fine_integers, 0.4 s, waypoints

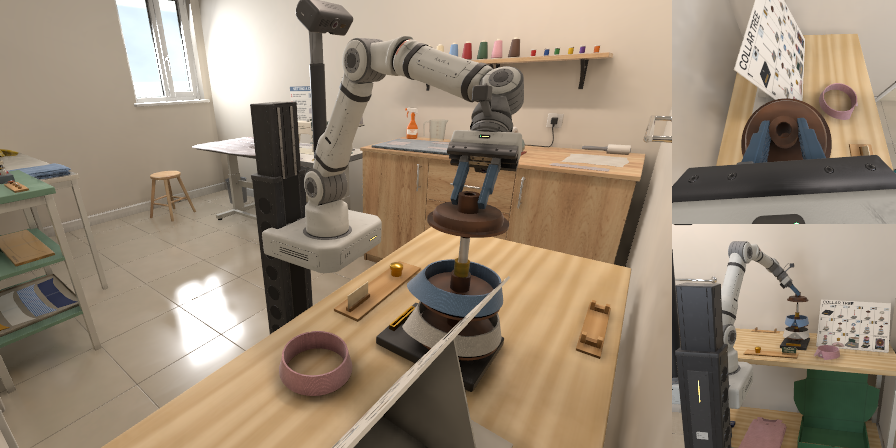R 603 -303 314, 3 -70 -71, -100 -5 0, 33. Base. Camera 774 -897 500, -56 74 -36, 80 59 -3
60344,-30271,31434,18113,-17247,7408,3259,0,0,0

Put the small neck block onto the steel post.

60407,-30290,29229,18108,-17243,7416,0,22,0,2
